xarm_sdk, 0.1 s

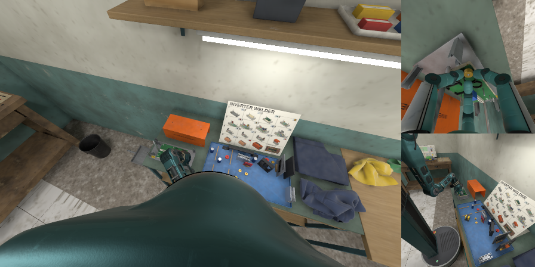R 379 198 42, 19 25 -95, -40 90 16, 17, tips 0 -19 152, 17 10 152, -11 6 150. Base. Camera 98 13 852, 53 10 -84, 19 -98 0
arm.set_servo_cartesian([379.1, 197.7, 42.3, 170.3, 15.9, -159.0])
arm.set_gripper_position(100)
arm.move_thumb(0.0, -18.5, 152.1)
arm.move_index(17.1, 9.9, 152.1)
arm.move_middle(-11.0, 6.3, 150.4)
base.move(0.0, 0.0, 0.0)

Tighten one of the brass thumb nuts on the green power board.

arm.set_servo_cartesian([378.2, 196.5, 42.2, 170.9, 15.8, -156.3])
arm.set_gripper_position(6)
arm.move_thumb(0.0, -9.5, 149.1)
arm.move_index(6.1, 2.9, 147.1)
arm.move_middle(-3.0, 1.3, 147.4)
base.move(-0.2, 0.0, 0.0)
